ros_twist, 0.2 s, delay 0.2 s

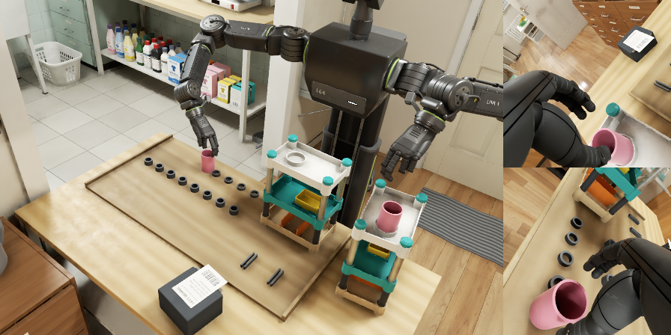R 404 -320 944, 0 0 -100, 26 97 0, 68, tips 13 -1 105, 19 80 106, 5 80 106, -8 34 55, -18 33 50. L 503 318 1222, 0 0 -100, -97 26 0, 40, tips 13 -13 104, 20 -65 105, 5 -66 106, -9 -34 56, -18 -33 50. Base. Camera 1333 476 1796, -67 -44 -61, -58 81 6

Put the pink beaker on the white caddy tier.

right_twist: {linear: {x: 0.004, y: 0.002, z: -0.057}, angular: {x: 0.00, y: 0.00, z: 0.00}}
right_gripper: {position: 0.054}
right_thumb: {thumb_x: 0.001, thumb_y: 0.021, thumb_z: 0.000}
right_index: {index_x: 0.000, index_y: -0.017, index_z: 0.000}
right_middle: {middle_x: 0.005, middle_y: -0.021, middle_z: 0.000}
right_ring: {ring_x: 0.000, ring_y: 0.000, ring_z: 0.000}
right_little: {little_x: 0.000, little_y: 0.000, little_z: 0.000}
left_twist: {linear: {x: 0.000, y: 0.000, z: 0.000}, angular: {x: 0.00, y: 0.00, z: 0.00}}
left_gripper: {position: 0.040}
left_thumb: {thumb_x: 0.000, thumb_y: 0.000, thumb_z: 0.000}
left_index: {index_x: 0.000, index_y: 0.000, index_z: 0.000}
left_middle: {middle_x: 0.000, middle_y: 0.000, middle_z: 0.000}
left_ring: {ring_x: 0.000, ring_y: 0.000, ring_z: 0.000}
left_little: {little_x: 0.000, little_y: 0.000, little_z: 0.000}
cmd_vel: {linear: {x: 0.000, y: 0.000}, angular: {z: 0.00}}
